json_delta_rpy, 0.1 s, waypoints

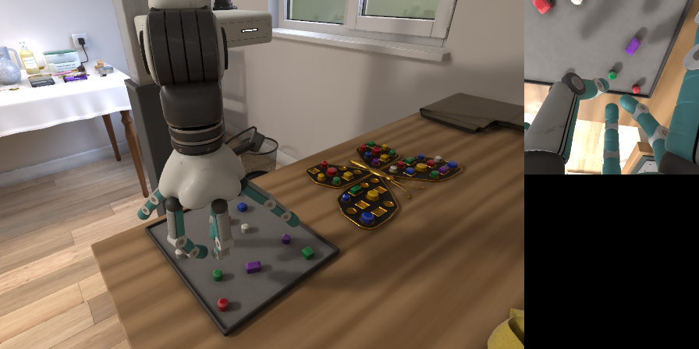R 624 -254 81, 1 0 -100, 74 -67 1, 22, tips 0 -19 147, 113 -36 129, 11 15 147, -11 15 146, -112 -36 129. Camera 931 -385 385, -70 50 -52, 59 81 -2

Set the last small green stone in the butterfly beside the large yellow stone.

{"arm": {"position": {"x": -0.9, "y": 0.0, "z": 0.3}, "rotation": {"roll": 0.0, "pitch": 0.1, "yaw": 0.0}, "thumb": {"thumb_x": 0.0, "thumb_y": 0.3, "thumb_z": 0.4}, "index": {"index_x": 0.3, "index_y": -0.1, "index_z": -0.3}, "middle": {"middle_x": 0.0, "middle_y": 0.1, "middle_z": 0.0}, "ring": {"ring_x": 0.0, "ring_y": 0.1, "ring_z": 0.0}, "little": {"little_x": -0.3, "little_y": 0.0, "little_z": -0.3}}}
